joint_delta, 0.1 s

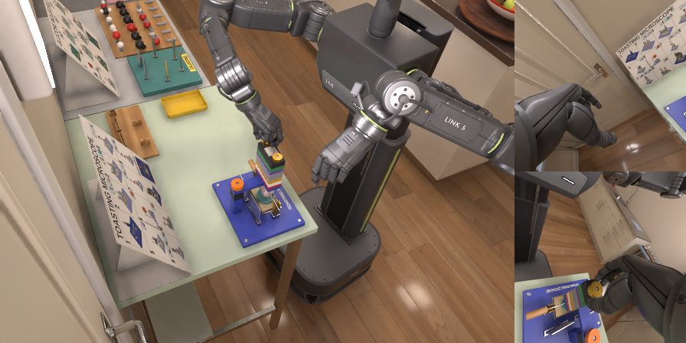R joints 103 30 -97 102 130 -64 -57, 409 6 248, 1 -1 -100, -51 86 -1, 30, tips 13 18 104, 20 60 105, 5 60 105, -8 34 54, -18 33 50. L joints 143 66 -110 112 95 -81 43, 472 280 419, 0 0 -100, -100 4 0, 33, tips 13 -8 105, 12 -70 105, 5 -37 62, -9 -34 56, -18 -33 50. Torso joints 740. Base. Camera 926 606 1046, -41 -50 -76, -81 58 6

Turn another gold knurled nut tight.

R486484514474518457443501t500500500i500500500m500500500r500499501l501500499 L500500500501500500501499t500500500i500500500m500500500r500500500l501500499 B500500500
